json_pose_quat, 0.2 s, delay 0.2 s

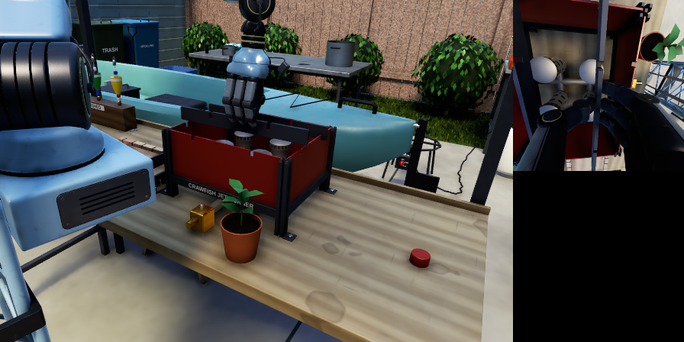R 555 62 262, -12 -3 -99, -96 -24 12, 1, tips 0 -14 175, 30 11 177, 0 11 177, -30 10 178. Base. Camera -96 -614 544, 65 63 -42, 71 -71 3
{"arm": {"position": [0.555, 0.062, 0.262], "rotation": [0.047, 0.787, -0.614, -0.036], "gripper": 0.001, "thumb": [0.000, -0.014, 0.175], "index": [0.030, 0.011, 0.177], "middle": [0.000, 0.011, 0.177], "ring": [-0.030, 0.010, 0.178]}, "base": [0.000, 0.000, 0.000]}

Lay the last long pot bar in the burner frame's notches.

{"arm": {"position": [0.553, 0.061, 0.251], "rotation": [0.043, 0.787, -0.613, -0.045], "gripper": 0.000, "thumb": [0.000, 0.013, 0.160], "index": [0.030, -0.003, 0.171], "middle": [0.000, -0.003, 0.172], "ring": [-0.030, -0.005, 0.171]}}
